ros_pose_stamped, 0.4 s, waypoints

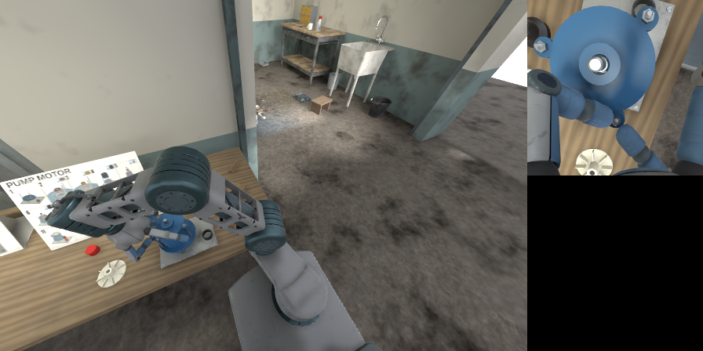R 391 380 135, 11 -19 -97, -87 46 -19, 12, tips 0 -16 127, 124 0 138, 0 15 128, -124 0 138. Base. Camera 13 132 731, 62 -27 -74, -39 -92 0
pose: {position: {x: 0.3910, y: 0.3799, z: 0.1353}, orientation: {x: 0.508, y: -0.854, z: 0.113, w: 0.001}}
gripper: {position: 0.0121}
thumb: {thumb_x: 0.0000, thumb_y: -0.0160, thumb_z: 0.1275}
index: {index_x: 0.1241, index_y: 0.0000, index_z: 0.1381}
middle: {middle_x: 0.0000, middle_y: 0.0151, middle_z: 0.1277}
ring: {ring_x: -0.1240, ring_y: 0.0000, ring_z: 0.1378}
base: {forward: 0.0000, left: 0.0000, turn_left: 0.000}

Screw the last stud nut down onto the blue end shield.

pose: {position: {x: 0.3907, y: 0.3800, z: 0.1326}, orientation: {x: 0.773, y: -0.625, z: 0.106, w: 0.038}}
gripper: {position: 0.0120}
thumb: {thumb_x: 0.0000, thumb_y: -0.0160, thumb_z: 0.1274}
index: {index_x: 0.1241, index_y: 0.0000, index_z: 0.1384}
middle: {middle_x: 0.0000, middle_y: 0.0150, middle_z: 0.1278}
ring: {ring_x: -0.1244, ring_y: 0.0000, ring_z: 0.1374}
